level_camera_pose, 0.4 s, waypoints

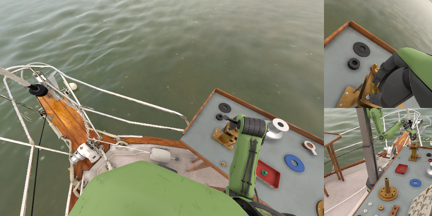R 388 562 245, 0 100 0, 69 0 72, 8, tips 15 34 124, 24 58 125, 6 56 125, -10 43 56. Base. Camera 772, 0 83 55, 100 0 0
R597641311500600500569500572008t500500500i500500500m500500500r500500500 B500500500

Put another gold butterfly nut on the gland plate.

R597641311500600500569500572000t500509498i499495499m500496498
